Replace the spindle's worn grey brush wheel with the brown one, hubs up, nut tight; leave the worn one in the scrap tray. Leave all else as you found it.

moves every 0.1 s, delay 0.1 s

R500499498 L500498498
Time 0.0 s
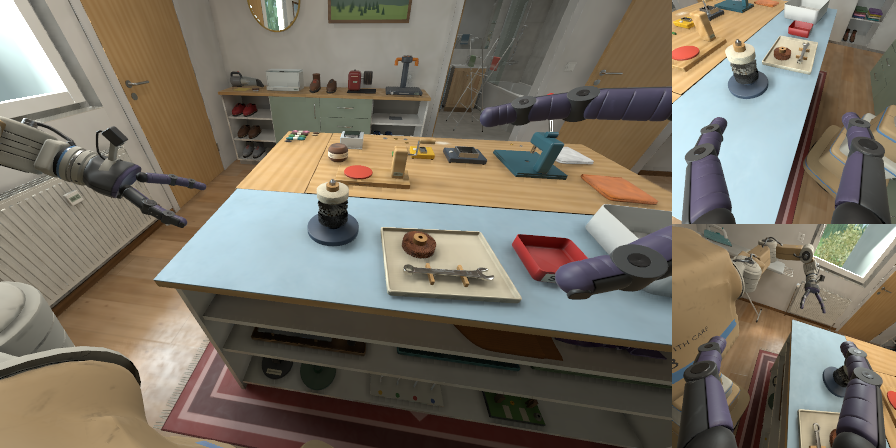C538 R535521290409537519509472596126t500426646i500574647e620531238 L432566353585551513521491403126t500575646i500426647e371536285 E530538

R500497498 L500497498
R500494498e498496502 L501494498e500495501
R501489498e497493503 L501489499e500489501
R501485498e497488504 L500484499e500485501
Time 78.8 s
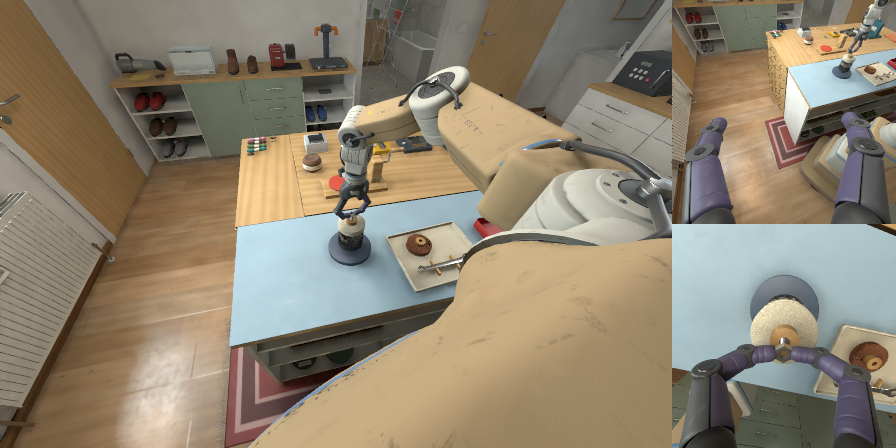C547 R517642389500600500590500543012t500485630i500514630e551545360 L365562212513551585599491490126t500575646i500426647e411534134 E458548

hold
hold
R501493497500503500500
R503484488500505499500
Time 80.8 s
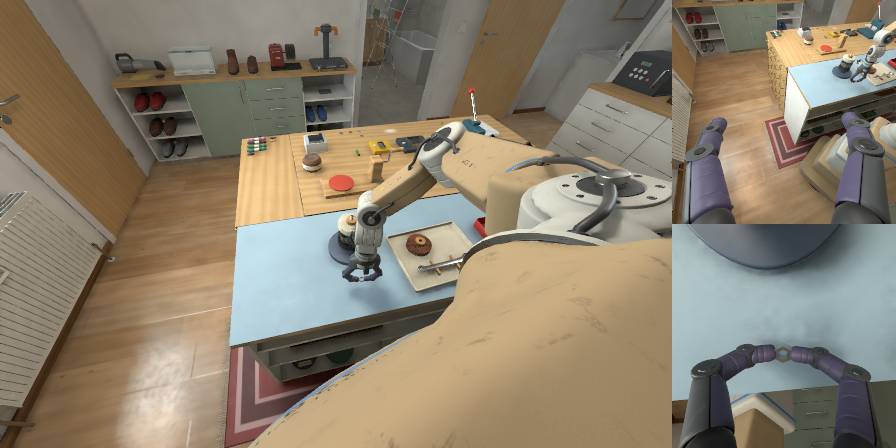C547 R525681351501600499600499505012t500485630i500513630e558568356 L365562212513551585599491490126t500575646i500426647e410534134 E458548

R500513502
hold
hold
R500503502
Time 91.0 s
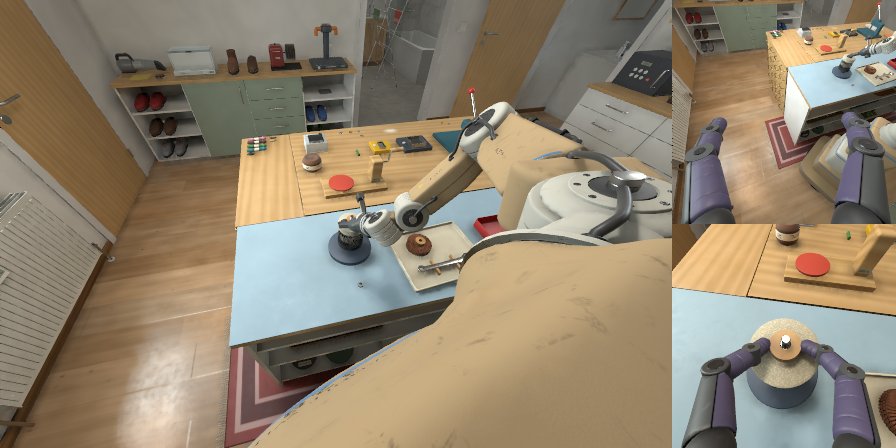C547 R517645388476565572595500532029t500479646i500524646e576557356 L365562212513551585599491490126t500575646i500426647e410534134 E458548

Rt500519492i500470488
Rt500520491i500469486
Rt500521491i500468486
R499501503
R499490502
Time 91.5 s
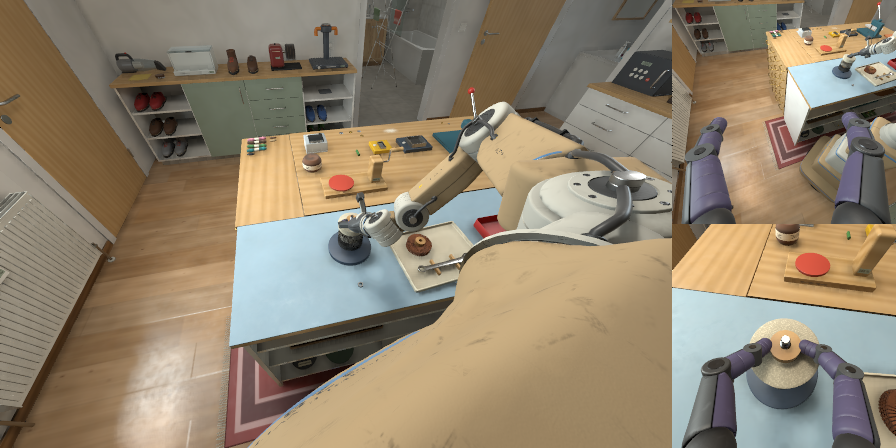C547 R517645388476565572595500532028t500479646i500524646e576557356 L365562212513551585599491490126t500575646i500426647e410534134 E458548

R499477502
R499468503
R500469503
R496472502499500499500
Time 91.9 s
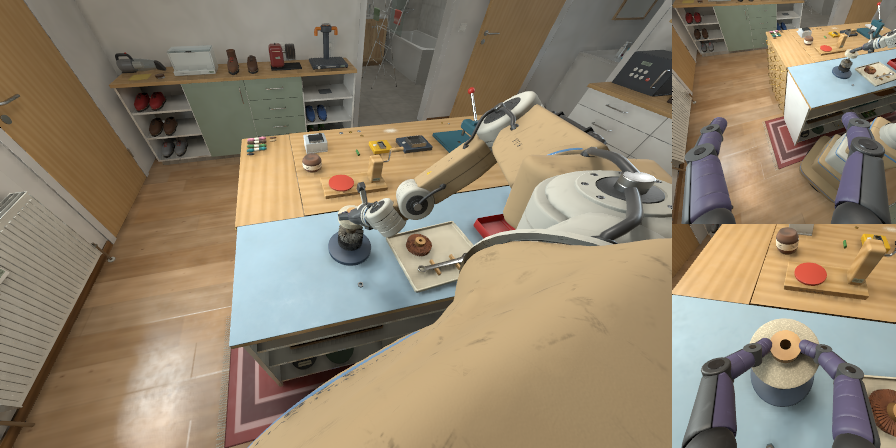C547 R517631388476565572595500532028t500479645i500524646e583552355 L365562212513551585599491490126t500575646i500426647e410534134 E458548

R489478502499499499500
R474491502500497499500 L501502505
R460506500499494499500
R452514499499493499500
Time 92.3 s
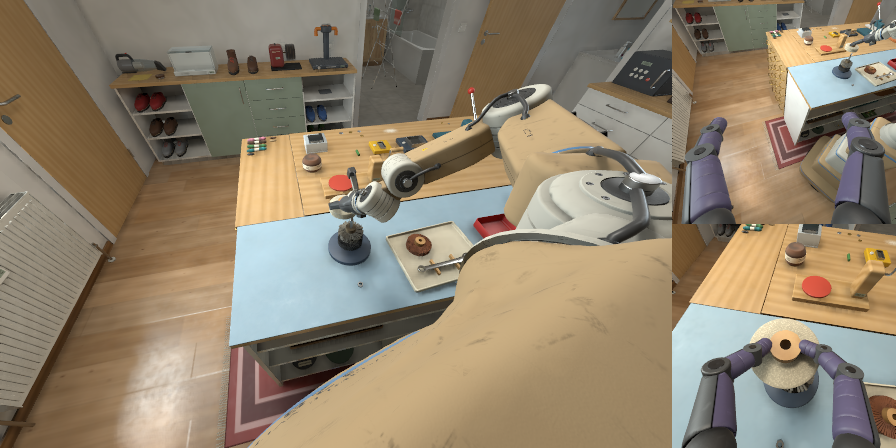C547 R502625387472565571592499538028t500479645i500524646e576551357 L365562212513551585599491490126t500575646i500426647e410534135 E458548

R452516498499493500500
R449517496499492500500
R452520496499492500500
R464533496499491500500
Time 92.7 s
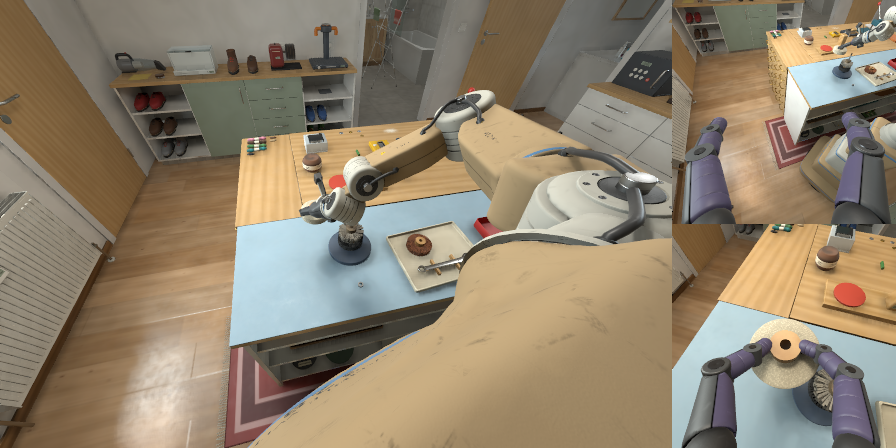C547 R481630384464565567588499548028t500479645i500524646e558554360 L365562212513551585599491490126t500575646i500426647e410534134 E458548

R477546498499491500500
R486555500500491501500
R489556500500492501500
R491555500500492501500
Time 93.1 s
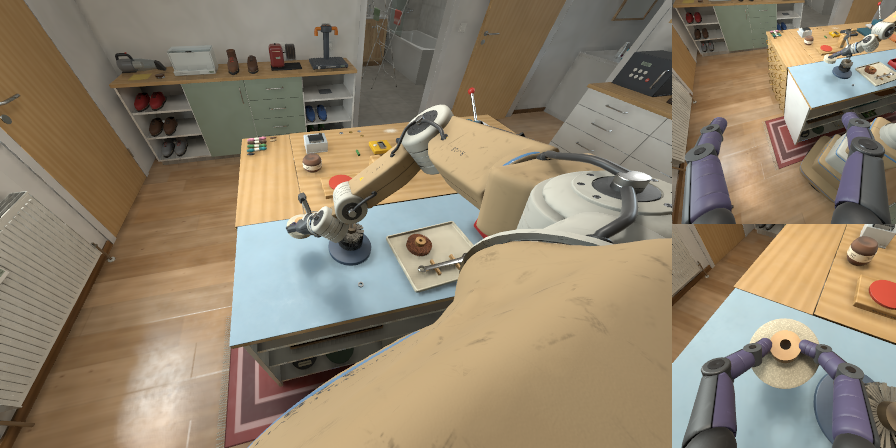C547 R475648383457565563582499557028t500479645i500524646e547562357 L365562212513551585599491490126t500575646i500426647e411534134 E458548

R492552500500493500500
R495546501500495500500
R498541502
R500531502
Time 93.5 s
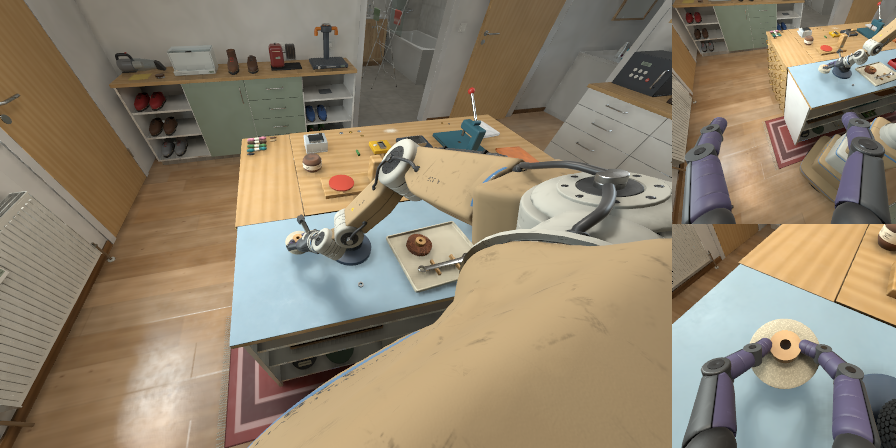C547 R472666383452564560578499563028t500479645i500524646e539574351 L365562212513551585599491490126t500575646i500426647e411534134 E458548

R501525502
R501519502
R501515503
R500513502
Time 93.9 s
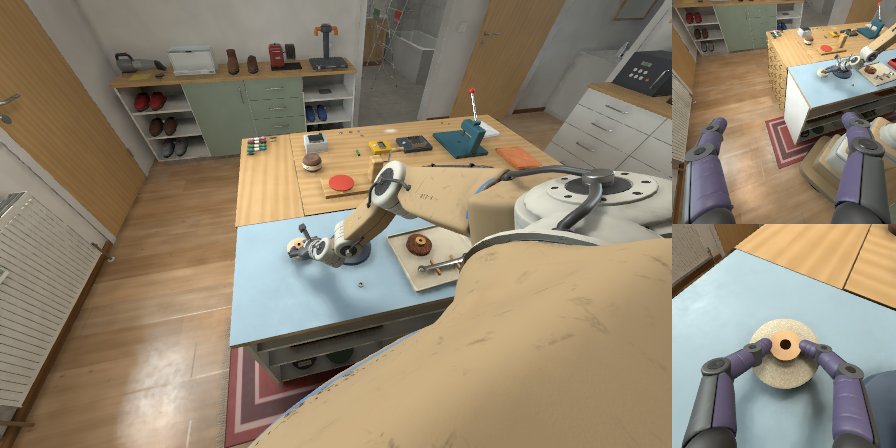C547 R472673382452564560578499563028t500479645i500524646e537580347 L365562212513551585599491490126t500575646i500426647e411534134 E458548

R500511503
R500508503
hold
hold
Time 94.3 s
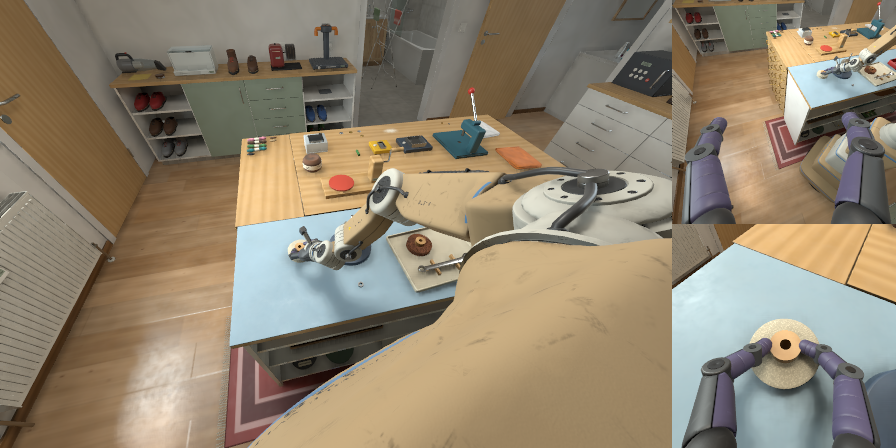C547 R472675383452564560578499563028t500479645i500524646e536582346 L365562212513551585599491490126t500575646i500426647e411534134 E458548

hold
R499504502
hold
R500505501
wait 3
R500505502499501500500t500511497i500483495
Rt500500501i500499500
Rt500498500i500502500
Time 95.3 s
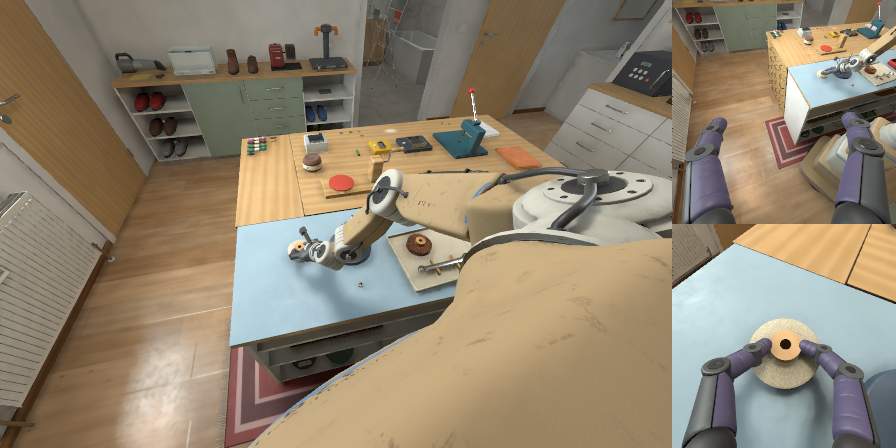C547 R472675383453564560578500562029t500478646i500524646e537582346 L365562212513551585599491490126t500575646i500426647e410534135 E458548

Rt500496500i500504500
Rt500488499i500510500
R499502502t500486500i500511500
R499492502t500487500i500510500
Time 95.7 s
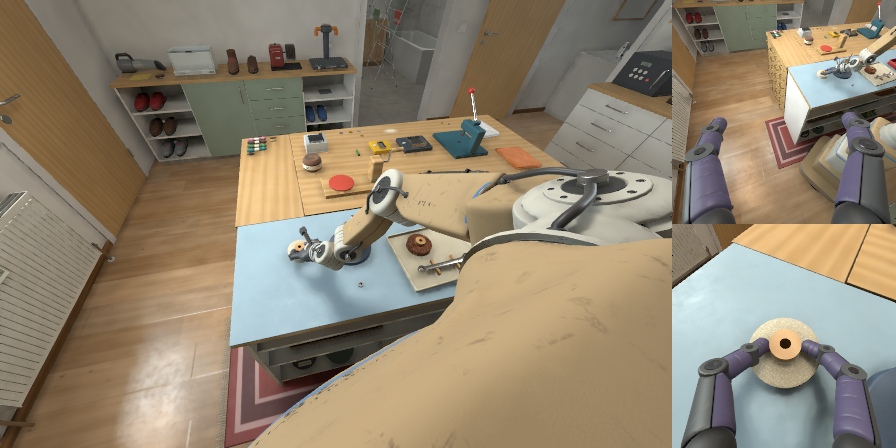C547 R473675382453565560578500562049t500468646i500533646e537582346 L365562212513551585599491490126t500575646i500426647e410534135 E458548

R499479503500500501500t500494500i500504500
R501469503t500501500i500499500
R504465503500501500500
R507459504499504500500
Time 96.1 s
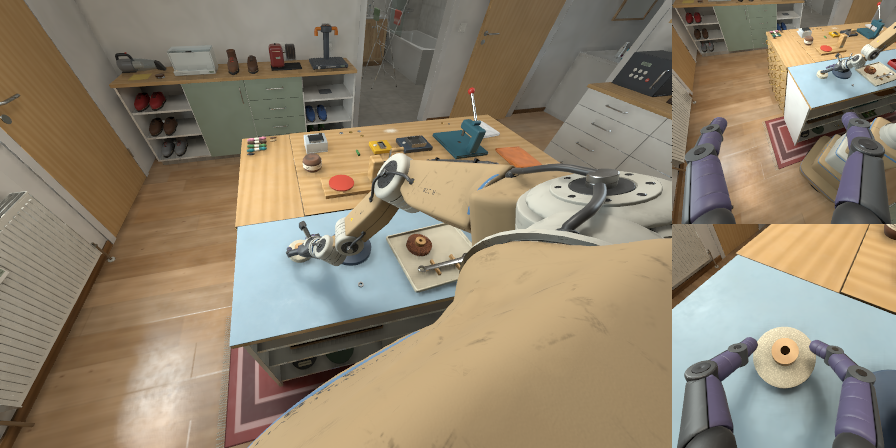C547 R473663382453564560579500562055t500464646i500536646e541572353 L365562212513551585599491490126t500575646i500426647e411534134 E458548

R510455505499506500500
R514454506500507500500i500499500
R520456506500508500500
R531467507500508500500
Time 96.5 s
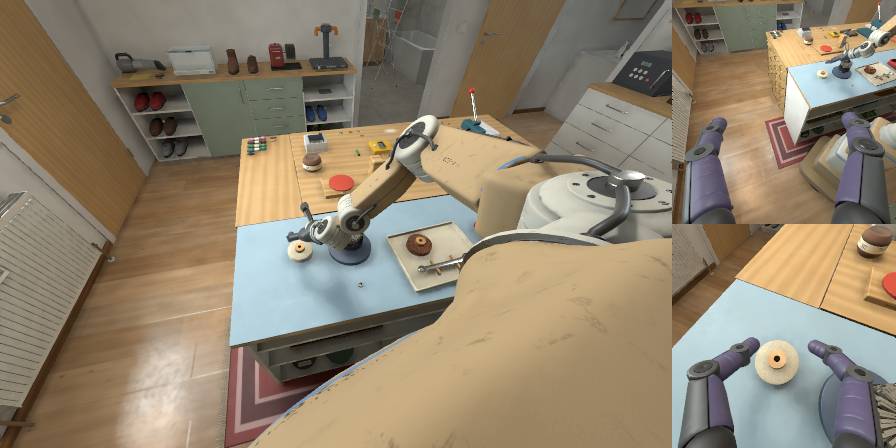C547 R478646383457564563583500556054t500464646i500535646e552559359 L365562212513551585599491490126t500575646i500426647e411534134 E458548

R542480509499509499500
R550493510499509499500
R553500511500508500500
R553504510500507500500
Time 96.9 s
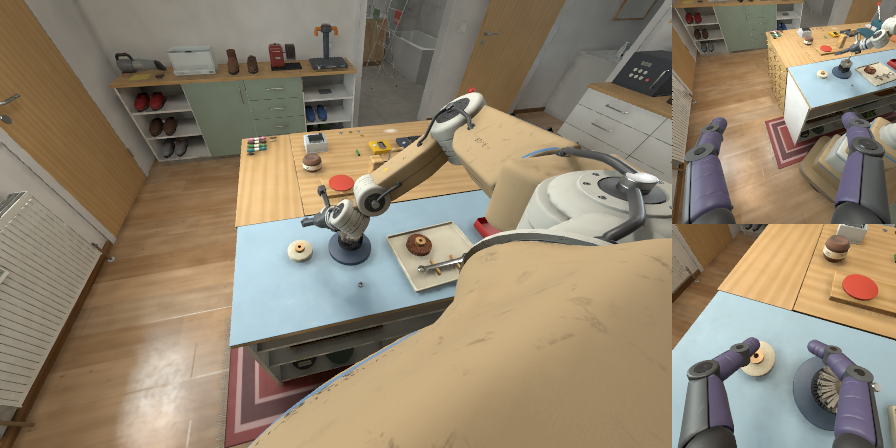C547 R497636386466565568589500545054t500464646i500535646e567553359 L365562212513551585599491490126t500575646i500426647e410534134 E458548

R552506509500507500500e533498493
R545515507500508500500e523506493
R535526507500508500500e507516495
R518532506500506500500e493520498
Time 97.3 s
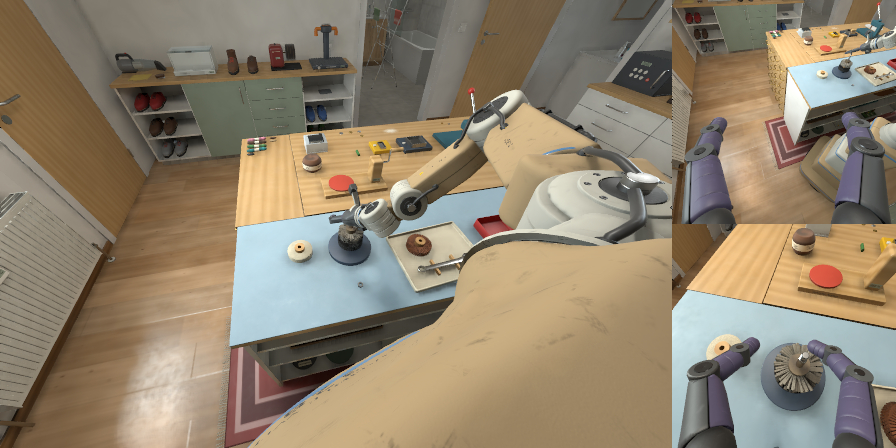C547 R514640387472565571593501536054t500464646i500535646e578555356 L365562212513551585599491490126t500575646i500426647e410534135 E458548

R504531504500504500500
R498526503
R498522503501501500500
R498519502 L503502504
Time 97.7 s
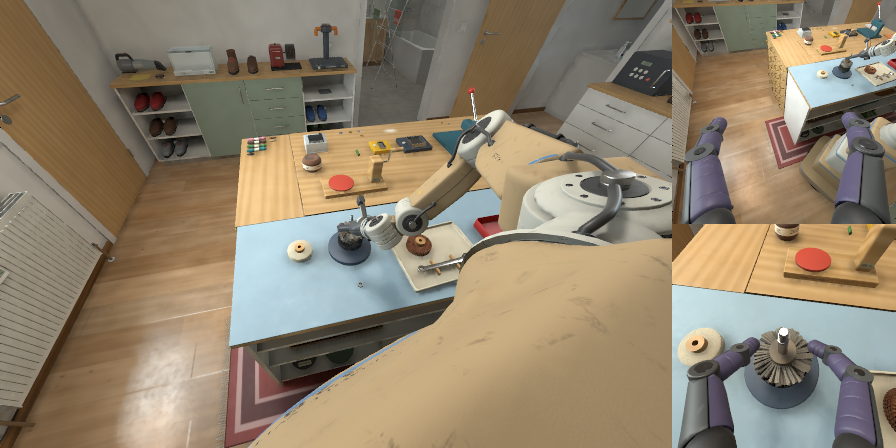C547 R518651388476565572595500531054t500464646i500535646e574562355 L365562212513551585599491490126t500575646i500426647e410534134 E458548

R498518502
R499512503
R498506503
hold
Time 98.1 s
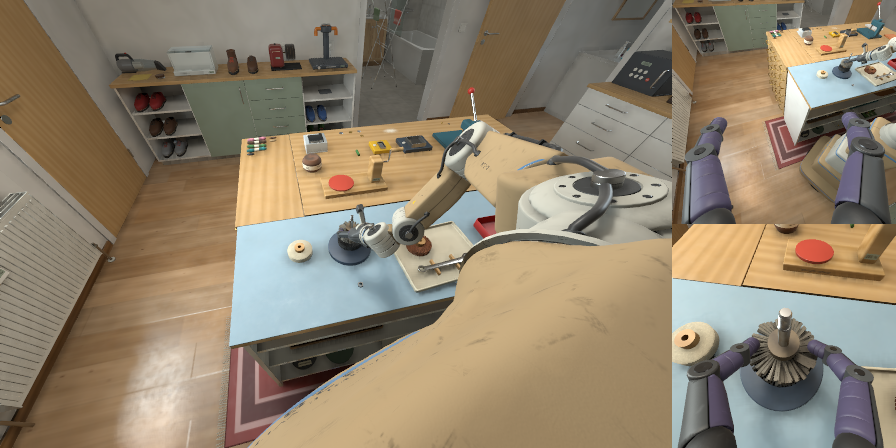C547 R518656388476564573595500531053t500464646i500535646e571565355 L365562212513551585599491490126t500575646i500426647e410534135 E458548

Rt500501500
Rt500505500i500495500
hold
Rt500505500
Rt500505500i500495500
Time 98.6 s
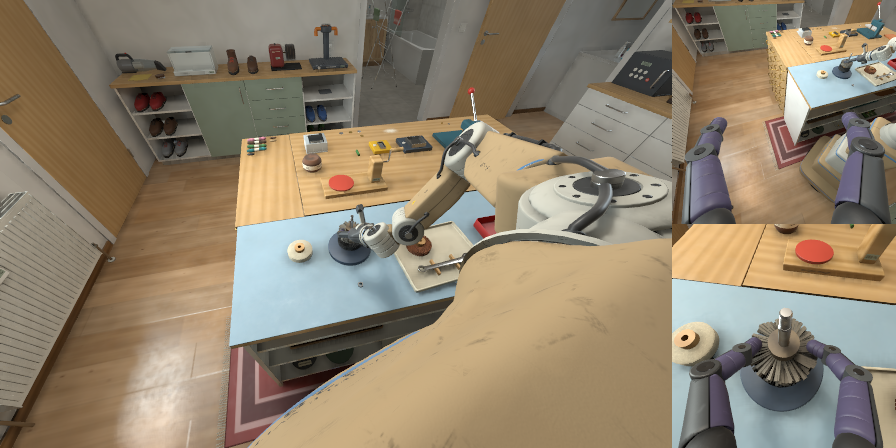C547 R518656388476564573595500531047t500468646i500532646e571565355 L365562212513551585599491490126t500575646i500426647e410534135 E458548

Rt500505500i500495500
Rt500505500i500495500
Rt500505500i500495500
Rt500505500i500495500
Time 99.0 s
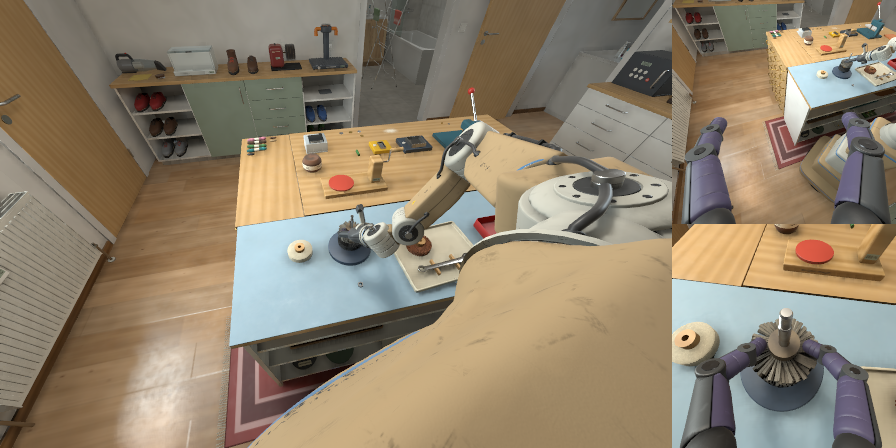C547 R518656388476564573595500531036t500474646i500527647e571565355 L365562212513551585599491490126t500575646i500426647e410534135 E458548

Rt500505500i500495500
Rt500505500i500495500
Rt500504499i500495499
Rt500512496i500483494
Rt500519492i500472488
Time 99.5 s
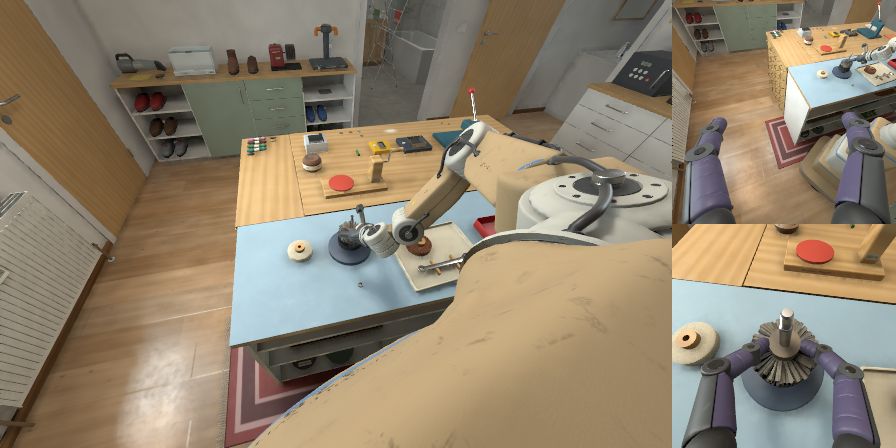C547 R518656388476564573595500531031t500477646i500524647e571565355 L365562212513551585599491490126t500575646i500426647e410534135 E458548

Rt500522491i500469486
Rt500522491i500469487
hold
R500502503
R499492503
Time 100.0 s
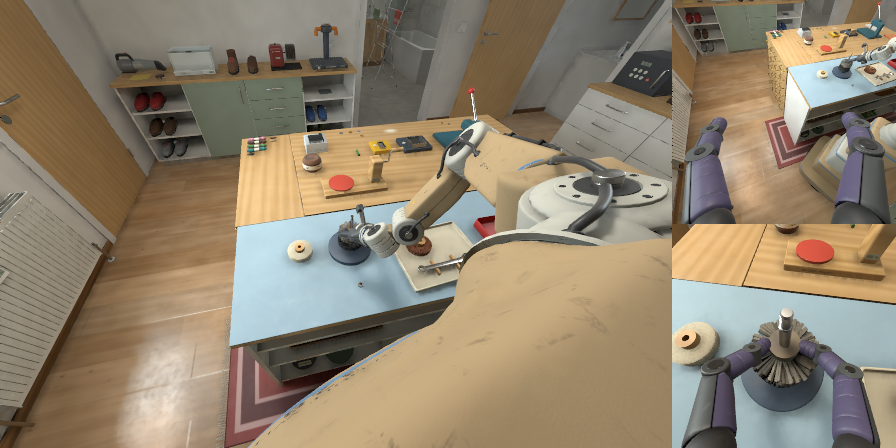C547 R518655388476564573595500531028t500478646i500523646e571565355 L365562212513551585599491490126t500575646i500426647e410534134 E458548

R499481503
R499472504
R499469504t500516494i500477492
R500467503t500518493i500475490
